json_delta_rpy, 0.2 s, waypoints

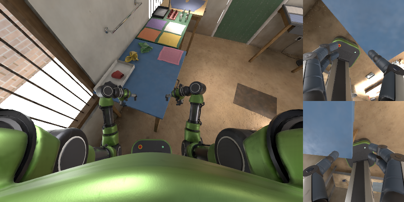R 439 -158 892, 4 14 -99, -25 -96 -14, 66, tips 0 -42 145, 12 41 147, -12 41 146. L 433 164 893, 6 -13 -99, 41 -90 14, 66, tips 0 42 146, 12 -41 147, -12 -41 147. Base. Head 0 63. Camera 95 3 1575, 45 0 -89, 0 -100 0

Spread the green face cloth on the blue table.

{"right": {"position": {"x": 0.6, "y": -0.2, "z": -0.2}, "rotation": {"roll": 0.0, "pitch": 0.0, "yaw": 0.1}, "thumb": {"thumb_x": 0.0, "thumb_y": -0.3, "thumb_z": 0.0}, "index": {"index_x": 0.0, "index_y": -0.7, "index_z": 0.0}, "middle": {"middle_x": 0.0, "middle_y": -0.7, "middle_z": 0.0}}, "left": {"position": {"x": 0.5, "y": -0.2, "z": -0.2}, "rotation": {"roll": 0.1, "pitch": 0.0, "yaw": 0.0}, "grip": 0.53, "thumb": {"thumb_x": 0.0, "thumb_y": 0.6, "thumb_z": 0.0}, "index": {"index_x": 0.0, "index_y": -1.3, "index_z": 0.0}, "middle": {"middle_x": 0.0, "middle_y": -0.4, "middle_z": 0.0}}, "base": {"forward": -3.2, "left": -38.7, "turn_left": 3.7}, "head": {"pan": 0.1, "tilt": 0.0}}
